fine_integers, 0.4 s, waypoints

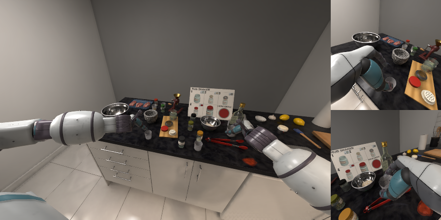R 802 -164 1079, 48 47 -74, 81 -57 17, 45, tips 22 25 154, 30 90 155, 5 91 155. L 654 414 1055, 54 -30 -78, -49 -87 -1, 62, tips 22 -17 154, 30 -99 155, 6 -100 155. Base. Camera 134 33 1556, 80 31 -51, 37 -93 0
80208,-16430,107942,-24112,-13528,-10364,4543,2154,2483,15350,3023,9026,15453,531,9105,15509,65435,41448,105490,27318,-7290,9547,6226,2173,-1665,15368,2974,-9905,15478,619,-9958,15480,0,0,0

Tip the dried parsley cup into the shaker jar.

76349,-23543,100868,-23723,-11375,-10340,4171,2157,2820,15311,2944,8893,15437,572,8901,15432,65493,41408,105402,27378,-7304,9382,6254,2188,-1638,15368,2970,-9889,15479,623,-9928,15475,4,1,0
